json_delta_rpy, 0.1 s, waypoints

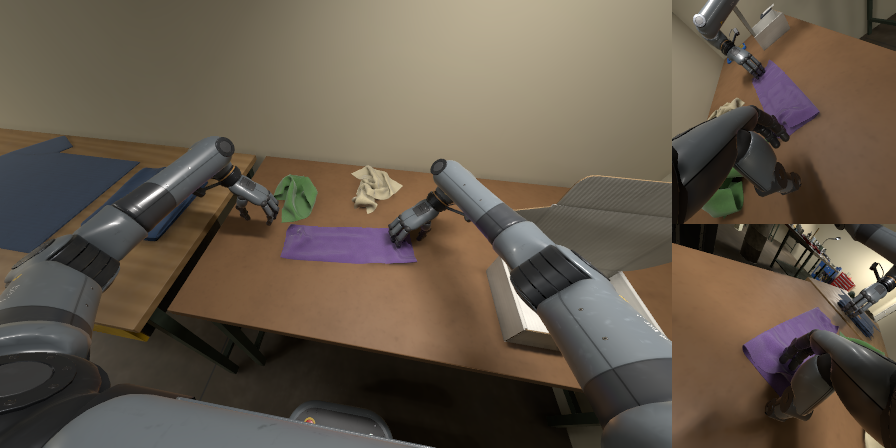R 622 -144 17, 0 1 -100, -40 91 1, 59, tips 17 9 124, 27 84 125, 6 84 124, -16 84 121. L 589 321 79, -2 9 -100, -8 99 9, 50, tips 17 -14 123, 27 -80 125, 6 -80 124, -16 -80 121. Base. Head 9 49. Camera 127 12 625, 65 10 -75, 15 -99 0

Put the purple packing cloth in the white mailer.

{"right": {"position": {"x": 3.1, "y": -5.4, "z": -0.3}, "rotation": {"roll": 0.0, "pitch": 0.0, "yaw": -0.1}, "thumb": {"thumb_x": 0.1, "thumb_y": 0.1, "thumb_z": 0.0}, "index": {"index_x": 0.1, "index_y": -0.2, "index_z": 0.0}, "middle": {"middle_x": 0.0, "middle_y": -0.2, "middle_z": 0.0}, "ring": {"ring_x": 0.3, "ring_y": -1.2, "ring_z": 0.6}}, "left": {"position": {"x": 0.1, "y": 0.7, "z": -1.0}, "rotation": {"roll": 0.2, "pitch": -0.3, "yaw": -0.3}, "grip": 0.51, "thumb": {"thumb_x": 0.1, "thumb_y": -0.1, "thumb_z": 0.0}, "index": {"index_x": -0.2, "index_y": 0.6, "index_z": -0.1}, "middle": {"middle_x": 0.0, "middle_y": 0.3, "middle_z": 0.2}, "ring": {"ring_x": -0.1, "ring_y": -0.2, "ring_z": 0.0}}, "head": {"pan": 0.5, "tilt": -0.1}}
